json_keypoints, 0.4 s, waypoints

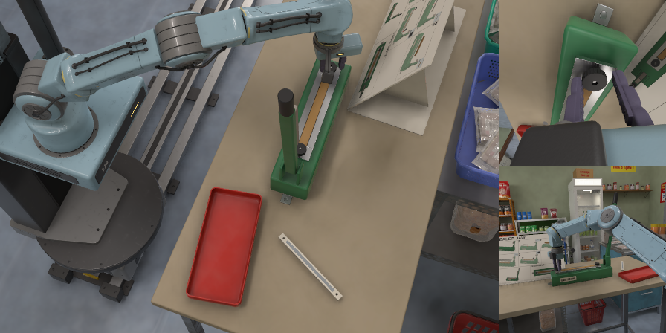R 648 300 93, 0 0 -100, 87 48 0, 34. Base. Camera 823 -599 1329, -18 42 -89, 94 34 -3
{"arm": {"points": [647.5, 300.3, 213.4, 624.2, 287.0, 93.4, 671.5, 313.2, 93.5]}, "base": [0.0, 0.0, 0.000]}

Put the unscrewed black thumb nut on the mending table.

{"arm": {"points": [641.8, 308.8, 212.5, 611.1, 309.7, 92.5, 672.8, 307.1, 92.6]}, "base": [0.0, 1.0, 0.000]}
